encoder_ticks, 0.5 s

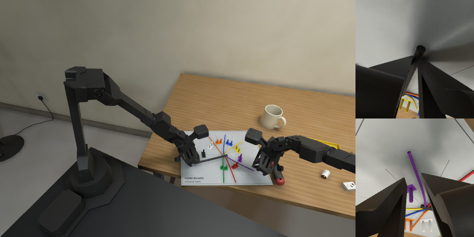R joints 50 29 89 12 43 -40, 378 -46 860, 10 34 -93, -99 14 -6, 16. L joints 45 12 133 71 11 -70, 319 162 828, 24 -50 -83, 75 64 -16, 7. Camera -133 36 1511, 65 31 -69, 44 -90 0
2618,2381,3062,2181,2538,1599,16,2555,2182,3556,2857,2178,1248,7

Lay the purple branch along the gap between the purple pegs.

2615,2424,3066,2204,2495,1562,16,2555,2182,3556,2857,2178,1248,0
